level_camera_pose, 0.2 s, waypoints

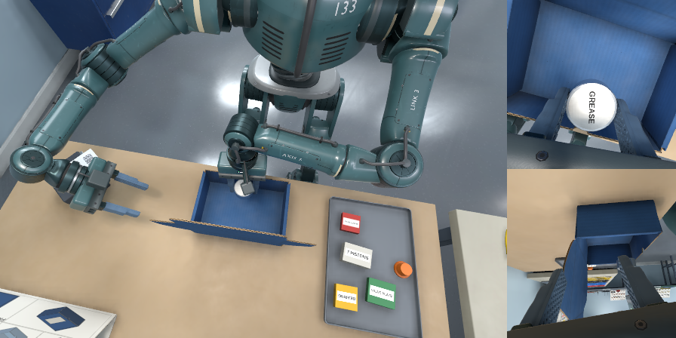R -271 584 186, 75 64 -13, 6 13 99, 60. L -22 640 236, 0 98 -20, -100 1 8, 50. Base. Camera 757, 1 91 41, 100 -1 0
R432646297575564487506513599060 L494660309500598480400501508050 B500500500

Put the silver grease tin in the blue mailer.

L486665311497598479401500516046
